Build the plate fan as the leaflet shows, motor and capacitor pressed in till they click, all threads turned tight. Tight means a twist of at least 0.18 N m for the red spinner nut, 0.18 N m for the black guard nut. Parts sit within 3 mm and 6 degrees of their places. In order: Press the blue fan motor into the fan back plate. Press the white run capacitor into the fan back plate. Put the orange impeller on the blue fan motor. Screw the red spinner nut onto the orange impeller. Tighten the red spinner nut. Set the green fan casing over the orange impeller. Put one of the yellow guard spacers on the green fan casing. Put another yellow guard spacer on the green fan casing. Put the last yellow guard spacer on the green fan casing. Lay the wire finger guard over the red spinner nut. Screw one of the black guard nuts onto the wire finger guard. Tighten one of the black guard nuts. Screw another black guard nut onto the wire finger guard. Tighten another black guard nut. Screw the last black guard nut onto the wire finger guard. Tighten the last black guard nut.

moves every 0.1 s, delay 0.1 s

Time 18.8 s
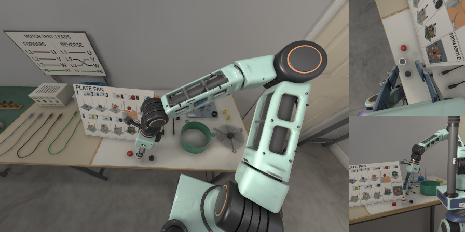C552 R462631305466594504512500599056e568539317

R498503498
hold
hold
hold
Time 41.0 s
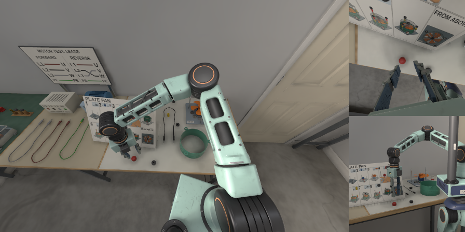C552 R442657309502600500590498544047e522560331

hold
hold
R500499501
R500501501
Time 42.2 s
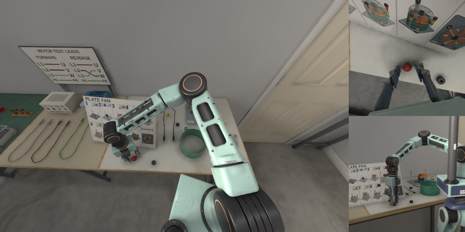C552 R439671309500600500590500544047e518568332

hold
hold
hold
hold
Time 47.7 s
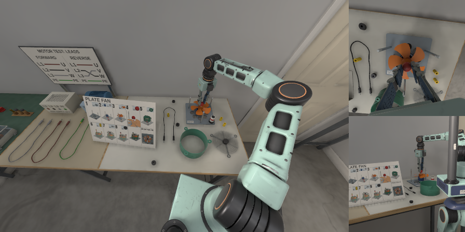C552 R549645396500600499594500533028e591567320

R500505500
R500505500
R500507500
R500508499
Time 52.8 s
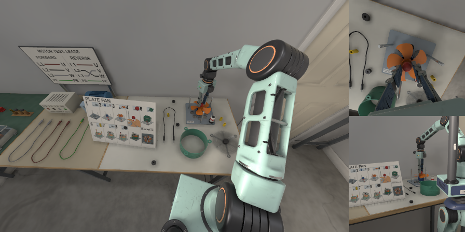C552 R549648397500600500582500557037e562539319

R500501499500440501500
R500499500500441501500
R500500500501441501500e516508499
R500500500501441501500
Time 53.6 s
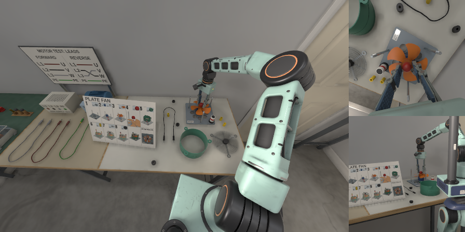C552 R549648396501600500427500568037e575546319

R500500500500441500500e513511499
R499500500500441500500
R500500500500441501500
R500499500500441501500e511512500
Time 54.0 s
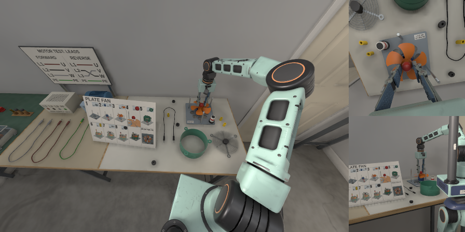C552 R549648396500600500401500486037e581551319

R500500500501441500500
R500500500501441500500e510513500
R500500500500441500500
R501499501500441500500
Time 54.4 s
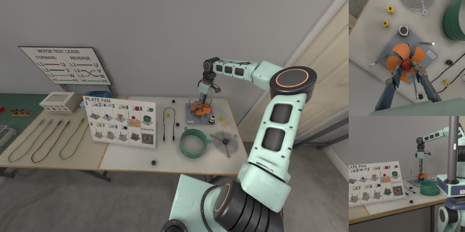C552 R549648396500600501450500414037e585556319

R500499501500441500500e507512501
R499500500500441500500
R500501500500440501500
R500500500500441501500e506512500
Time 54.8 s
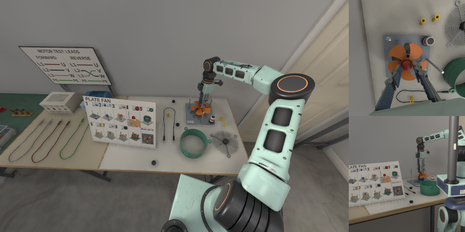C552 R549648397500600500536500407037e588561319

R500499500501449500488
R500500500500491500500
R500500500500535500500e497495501
R500500500500555500500
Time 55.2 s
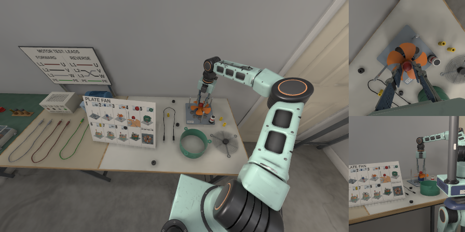C552 R549648396500600500581500442030e589564319

R499500500500559500500e495490500
R499500501499560499500
R499500501500559500496
R499500501500560500500e493489500
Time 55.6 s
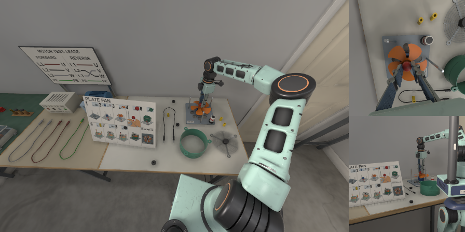C552 R549648396500600500509500400028e587560319

R498500501500560500500
R498501501500559499500e491489500
R499501501500559499500
R499501501500559500500
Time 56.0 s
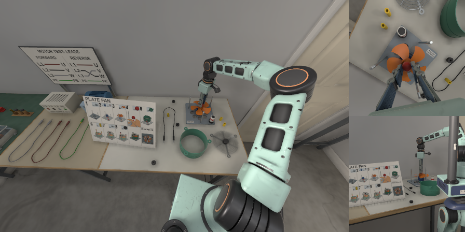C552 R549648396500600500427500432028e584554319

R499501501500560500500e490490500
R499501501500560500500
R499501501500560499500
R499501501500559499500e488490501
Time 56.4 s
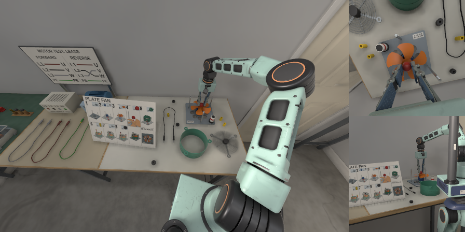C552 R549648396500600500401500515028e579549319

R499501501500559499500
R499501501500559500500
R500501501500559499500e486492502
R500501501500559499500
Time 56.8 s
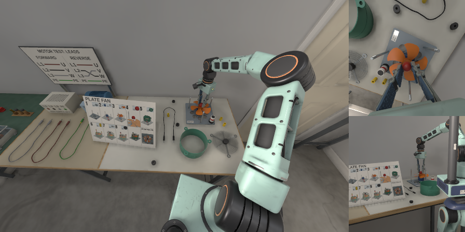C552 R549648397500600500449500586028e573545319

R500501501500560499500
R500502501499560499500e484494502
R500502501499559499500
R500502501500558500500
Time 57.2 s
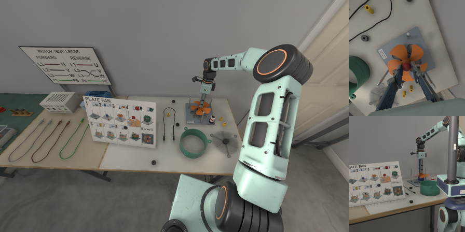C552 R549648397500600500537500593028e567541320

R500502500500555499500
R500502500500535499500
hold
hold
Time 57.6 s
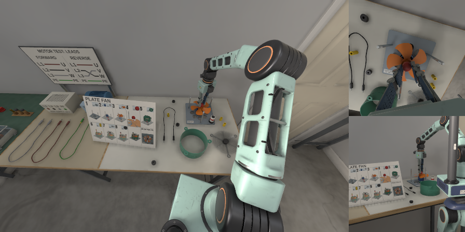C552 R549648397500600500590500544028e561538320

R500501500500500500500
hold
R499501500500495500510
R499501500500474500509
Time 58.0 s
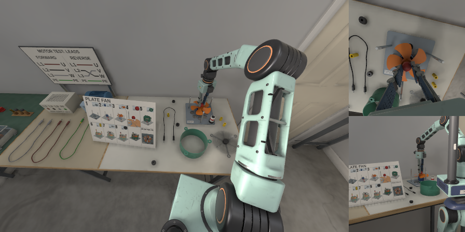C552 R549648397500600500590500543028e560538319

R500501500500452500500
R501500500500443500500e517507500
R500500500500442501500
R500500500500441501500
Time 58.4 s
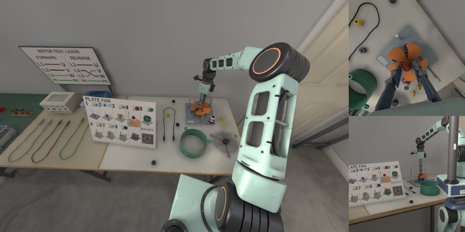C552 R549648397501600500541500591037e565540319

R500500500500440501500
R500500500500440501500e517510499
R500500500501440501500
R501500500501442500500
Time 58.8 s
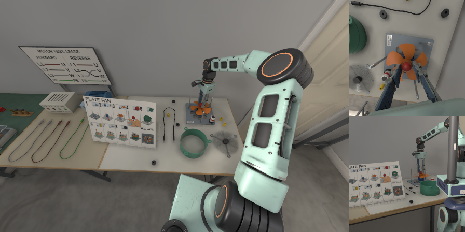C552 R549648397500600500453500588037e571544319

R500500500500442500500e514511500
R499500500500440500500
R501500500500440501500
R500500500500441501500e513513500
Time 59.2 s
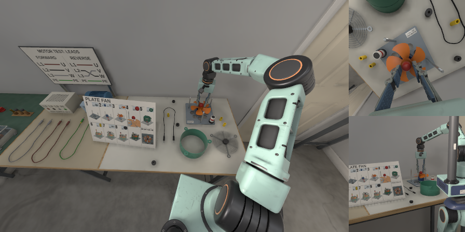C552 R549648397500600501402500519037e577548319

R500500500500441500500
R500500500500441500500
R499500500500441500500e510513501
R500500500500441501500
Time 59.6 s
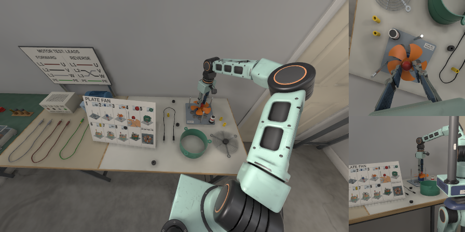C552 R549648397500600500424500435037e582553319

R500501500500442501500
R500500500501442500500e508512500
R500500500501441500500
R500500500500441500500
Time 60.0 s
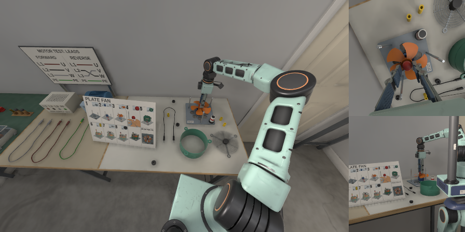C552 R549648397500600500503500400037e586558319

R500500500500441500500e506512501
R500500500500441500500
R501500500500449500487
R500500500500491500500e501502500
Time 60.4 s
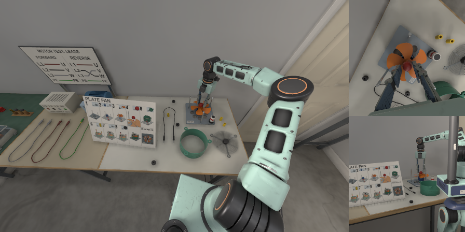C552 R549648396500600500579500439037e589563319

R499500500500535500500
R499500500500555500500e496491499
R499500500500560500500
R499501500500560500500e494489500
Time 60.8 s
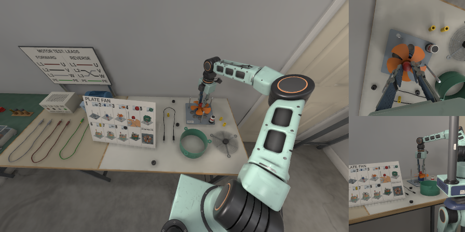C552 R549648396500600500541500409028e588561319

R498501501500560500500
R498501501500559500500e493490500
R498501501500560500500
R498501501499559500500
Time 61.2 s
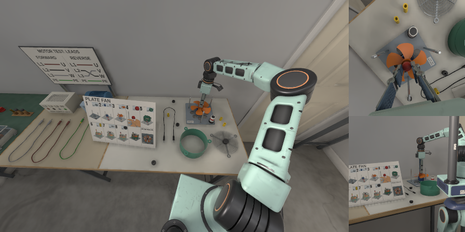C552 R549648396500600500454500411028e585556319

R498501501499559500500e490490501
R498501501500560500500
R499501502500559500500e490490500
R499501502500559499500
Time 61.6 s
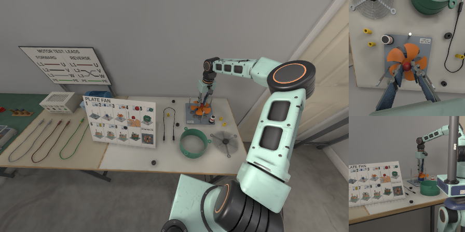C552 R549648396500600500402500481028e581551319

R499501502500559499500e488490501
R499501502500560499500
R499501501500559499500
R499502501500559499500e487490500
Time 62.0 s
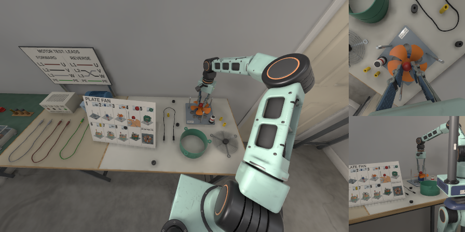C552 R549648397500600500424500565028e576547319

R500502501500559499500
R500502501500560499500
R500502501500559499500e485493501
R500502501499559499500
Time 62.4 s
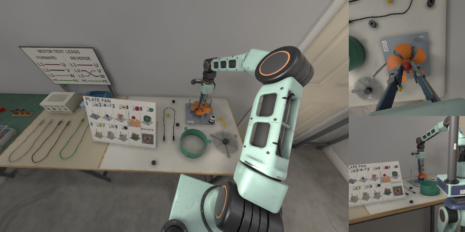C552 R549648397500600500503500600028e570542319

R500502501499559499500
R500502501500560499500e485494501
R500502500500555499500
R500502500500534499500
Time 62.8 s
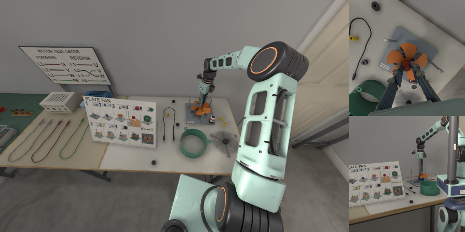C552 R549648397500600500580500560028e563540320

R500502500500512499500
hold
hold
R500502500500474500510
